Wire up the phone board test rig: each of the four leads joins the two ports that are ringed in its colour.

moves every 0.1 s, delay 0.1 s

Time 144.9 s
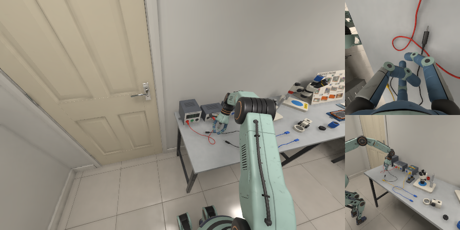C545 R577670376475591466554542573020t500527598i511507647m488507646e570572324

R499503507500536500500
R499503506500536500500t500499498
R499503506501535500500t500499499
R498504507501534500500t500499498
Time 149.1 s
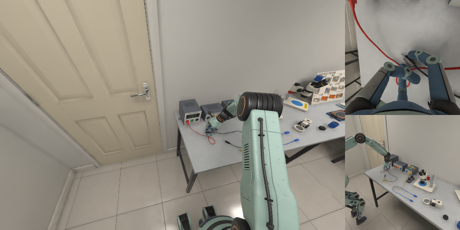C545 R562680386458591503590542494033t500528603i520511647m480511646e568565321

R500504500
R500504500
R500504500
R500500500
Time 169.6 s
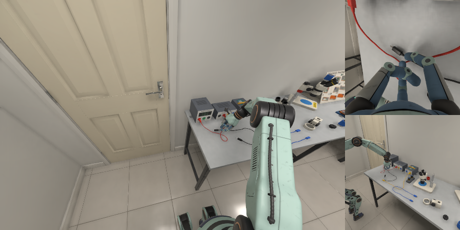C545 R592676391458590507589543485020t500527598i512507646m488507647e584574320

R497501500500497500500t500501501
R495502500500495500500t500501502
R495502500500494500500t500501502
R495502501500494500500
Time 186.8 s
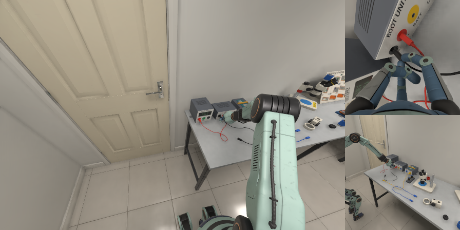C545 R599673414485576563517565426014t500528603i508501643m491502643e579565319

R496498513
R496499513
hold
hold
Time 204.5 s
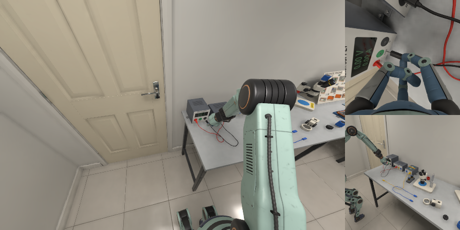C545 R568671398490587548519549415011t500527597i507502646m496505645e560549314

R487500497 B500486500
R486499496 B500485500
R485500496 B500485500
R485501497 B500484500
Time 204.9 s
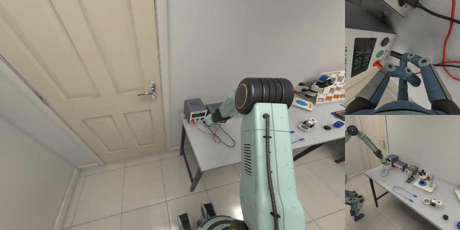C545 R563671397490587548519549415011t500527597i507502646m496505645e557548313

R485500497 B500484500
R484500496 B501483500
R483500495 B501483500
R484500496 B500483500
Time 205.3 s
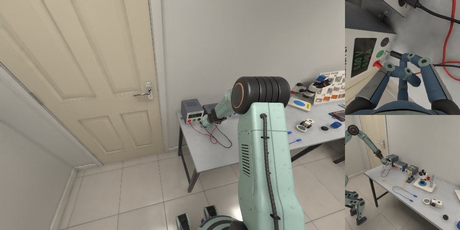C545 R555671395490587548519549415011t500527597i507502646m496505645e553547312

R484500496 B500483500
R484500496 B500483500
R484500496 B500483500
R484500496 B500484500
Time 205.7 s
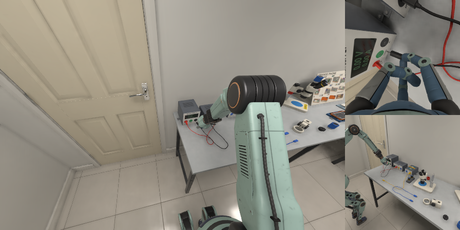C545 R549671394490587548519549415011t500527597i507502646m496505645e550545312

R485500496 B500484500
R484501496 B501484500
R486501497 B501485500
R486500497 B500486500
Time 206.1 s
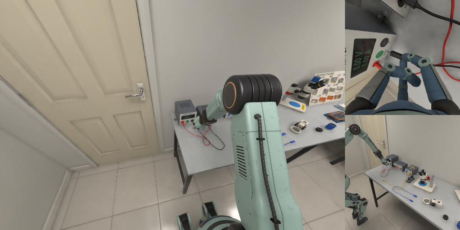C545 R542671392490587548519549415011t500527597i507502646m496505645e547545311

R487499497 B500486500
R487499496 B500487500
R489501497 B500488500
R489501497 B500489500
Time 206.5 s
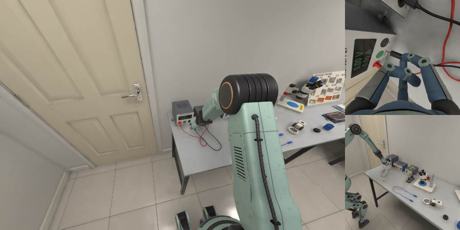C545 R535671390490587548519549415011t500527597i507502646m496505645e543544310

R489500497 B500489500
R491499498 B500490500
R493500498 B500492500
R493500498 B500493500
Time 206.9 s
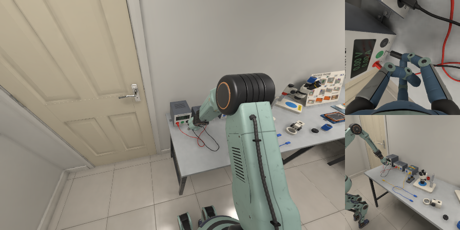C545 R531671389490587548519549415011t500527597i507502646m496505645e541544310

R494500499 B500494500
R496500499 B501495500
R497500499 B501496500
R497500500
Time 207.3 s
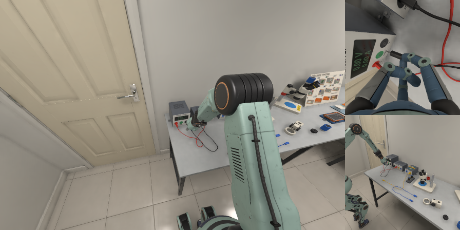C545 R529671389490587548519549415011t500527597i507502646m496505645e540544310

hold
hold
hold
hold
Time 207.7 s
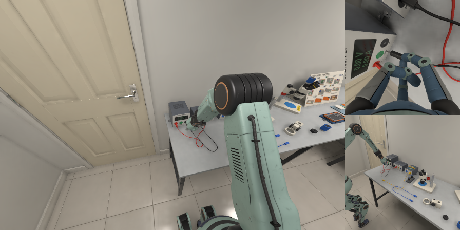C545 R528671389490587548519549415011t500527597i507502646m496505645e540543310

hold
hold
hold
hold
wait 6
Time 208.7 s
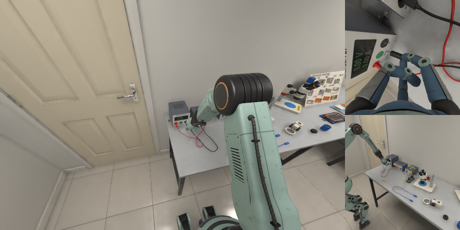C545 R528671389490587548519549415011t500527598i507502646m496505645e540543310

hold
hold
hold
hold
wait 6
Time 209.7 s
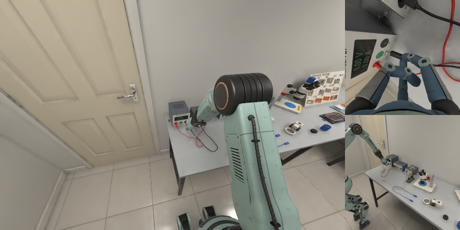C545 R528671389490587548519549415011t500527598i507502646m496505645e540543310

hold
hold
hold
hold
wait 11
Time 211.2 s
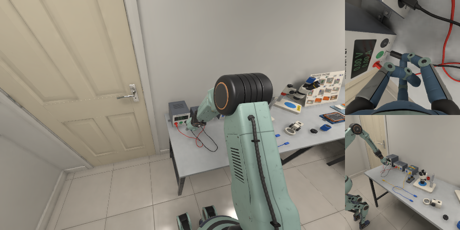C545 R528671389490587548519549415011t500527597i507502646m496505645e540543310

hold
hold
hold
hold
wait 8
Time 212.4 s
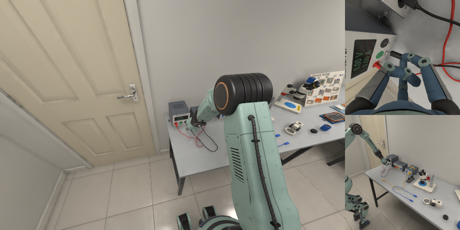C545 R528671389490587548519549415011t500527597i507502646m496505645e540543310

hold
hold
hold
hold
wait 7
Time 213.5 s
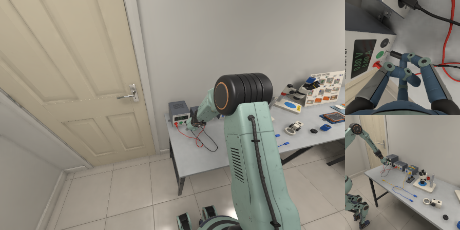C545 R528671389490587548519549415011t500527597i507502646m496505645e540543310

hold
hold
hold
hold
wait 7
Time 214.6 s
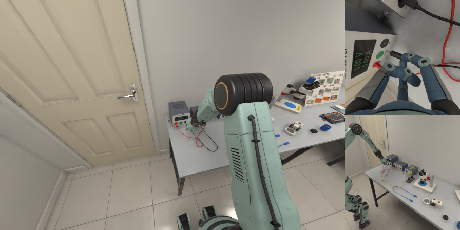C545 R528671389490587548519549415011t500527597i507502646m496505645e540543310

hold
hold
hold
hold
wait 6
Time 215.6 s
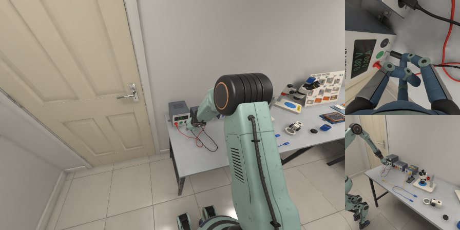C545 R528671389490587548519549415011t500527597i507502646m496505645e540543310

hold
hold
hold
hold
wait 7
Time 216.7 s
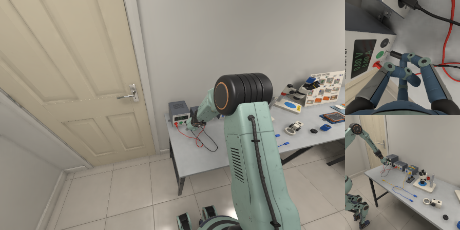C545 R528671389490587548519549415011t500527598i507502646m496505645e540543310

hold
hold
hold
hold
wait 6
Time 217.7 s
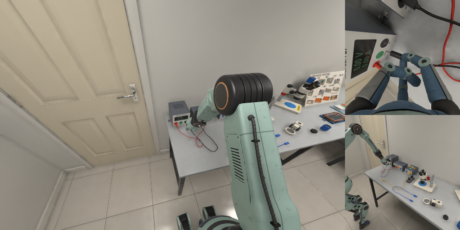C545 R528671389490587548519549415011t500527598i507502646m496505645e540543310

hold
hold
hold
hold
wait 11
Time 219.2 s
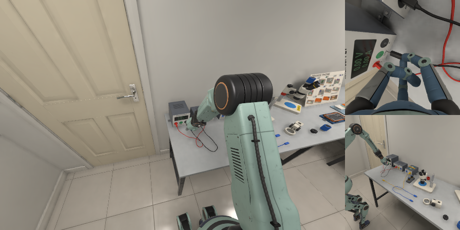C545 R528671389490587548519549415011t500527597i507502646m496505645e540543310

hold
hold
hold
hold
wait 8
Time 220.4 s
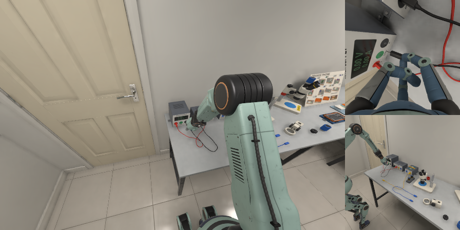C545 R528671389490587548519549415011t500527597i507502646m496505645e540543310

hold
hold
hold
hold
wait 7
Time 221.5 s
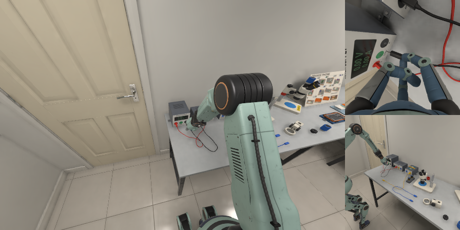C545 R528671389490587548519549415011t500527597i507502646m496505645e540543310

hold
hold
hold
hold
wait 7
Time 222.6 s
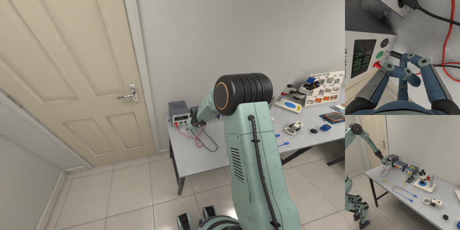C545 R528671389490587548519549415011t500527597i507502646m496505645e540543310

hold
hold
hold
hold
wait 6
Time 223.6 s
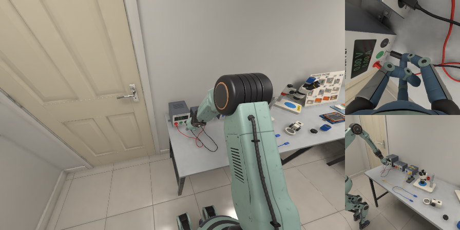C545 R528671389490587548519549415011t500527597i507502646m496505645e540543310

hold
hold
hold
hold
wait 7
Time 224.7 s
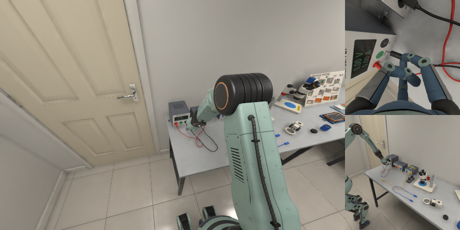C545 R528671389490587548519549415011t500527598i507502646m496505645e540543310

hold
hold
hold
hold
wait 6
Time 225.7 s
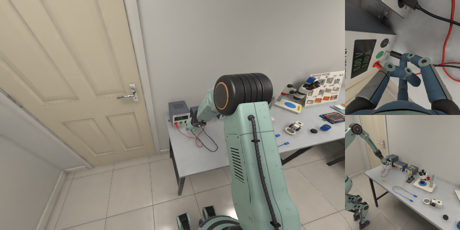C545 R528671389490587548519549415011t500527598i507502646m496505645e540543310

hold
hold
hold
hold
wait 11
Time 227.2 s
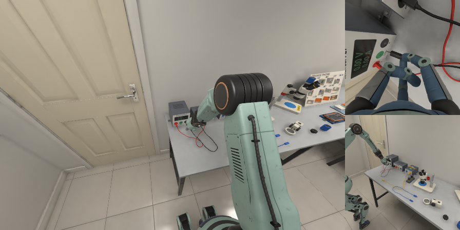C545 R528671389490587548519549415011t500527597i507502646m496505645e540543310

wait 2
R502500500 B500502500
R504500501 B500504500
R505500501 B500506500
R506500502 B500507500
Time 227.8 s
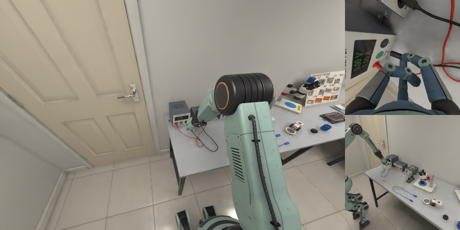C545 R529671389490587548519549415011t500527597i507502646m496505645e541544310

R509500503 B500509500
R510500503 B499511500
R511499503 B499512500
R513499503 B500513500
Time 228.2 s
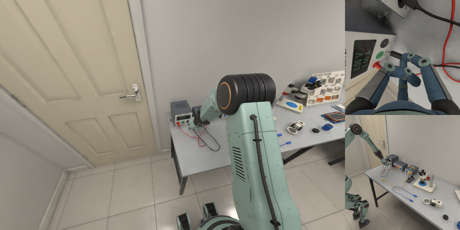C545 R533671390490587548519549415011t500527597i507502646m496505645e542544310

R514500503 B500514500
R515501504 B500515500
R515500504 B499516500
R515499504 B499517500
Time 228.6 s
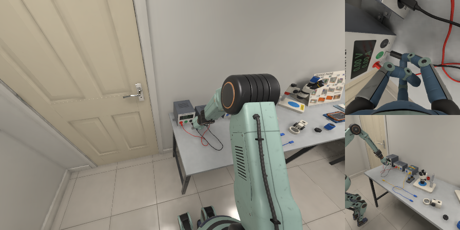C545 R540671392490587548519549415011t500527597i507502646m496505645e546544311

R515499504 B500516500
R515500504 B500516500
R515501504 B500515500
R514500503 B499514499
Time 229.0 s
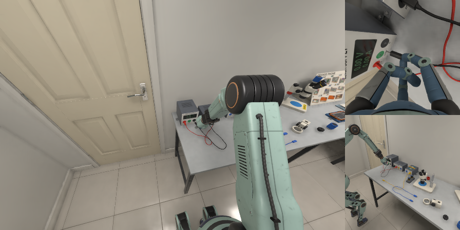C545 R547671393490587547519549415011t500527597i507502646m496505645e549545312

R513499503 B499513499
R512500503 B500512500
R510500503 B500511500
R508500503 B500509500
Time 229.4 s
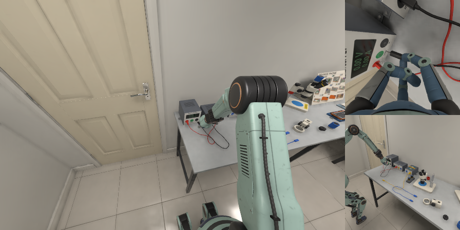C545 R552671395490587548519549415011t500527597i507502646m496505645e552546312

R507500502 B500507500
R505500501 B500505500
R503500501 B500503500
hold
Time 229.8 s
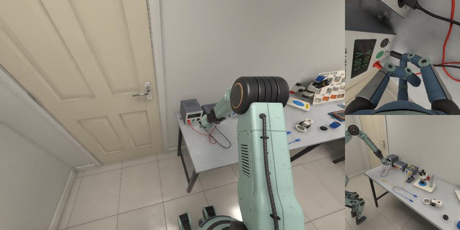C545 R554671395490587547519549415011t500527597i507502646m496505645e553547313

hold
hold
hold
hold
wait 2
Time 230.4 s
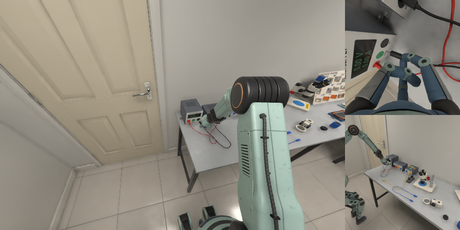C545 R555671395490587548519549415011t500527597i507502646m496505645e553547313

hold
hold
hold
hold
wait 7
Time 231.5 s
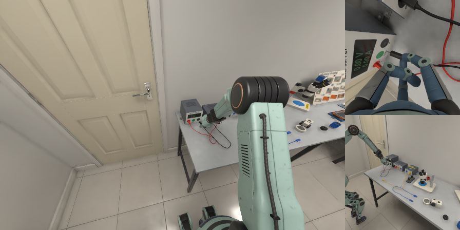C545 R555671395490587548519549415011t500527597i507502646m496505645e553547313

hold
hold
hold
hold
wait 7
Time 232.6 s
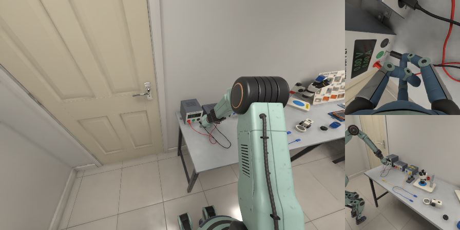C545 R555671395490587548519549415011t500527597i507502646m496505645e553547313

hold
hold
hold
hold
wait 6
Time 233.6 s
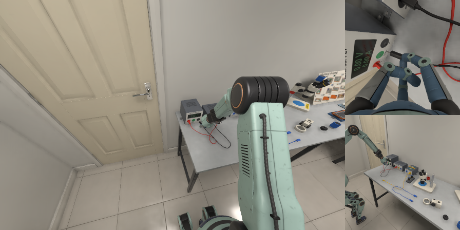C545 R555671395490587548519549415011t500527597i507502646m496505645e553547313

hold
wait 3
R499500501498502502500
R499500502496505503500
R499501502495506503500
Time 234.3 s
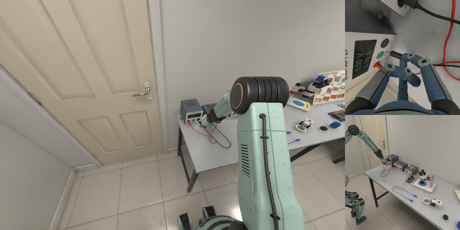C545 R554671396489588546516547413011t500527597i507502646m496505645e553547313

R498501502495507503500
R498502502494509505500
R498502504492511506500
R498502504490512506500
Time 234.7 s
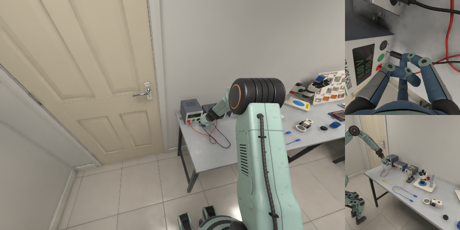C545 R554671396489591541505541409011t500527598i507502646m496505645e553548314

R498501504491511506500
R499501504494507504500
R499500504
hold
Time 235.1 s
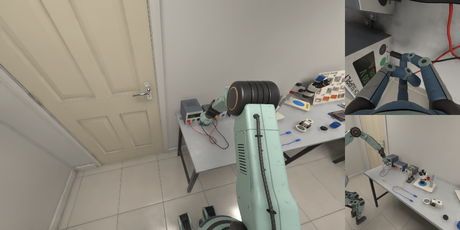C545 R553672398487594531489529405011t500527597i507502646m496505645e553552316

hold
hold
hold
hold
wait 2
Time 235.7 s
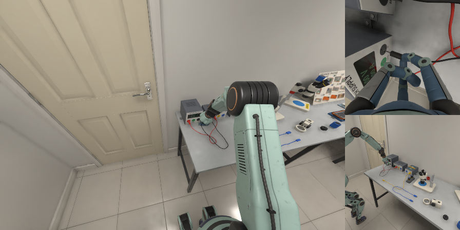C545 R553672398487594531489529405011t500527598i507502646m496505645e553552316

hold
hold
hold
hold
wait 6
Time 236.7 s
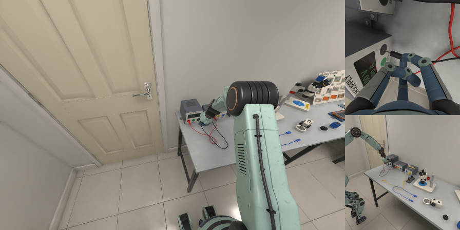C545 R553672398487594531489530405011t500527598i507502646m496505645e553552316

hold
hold
hold
hold
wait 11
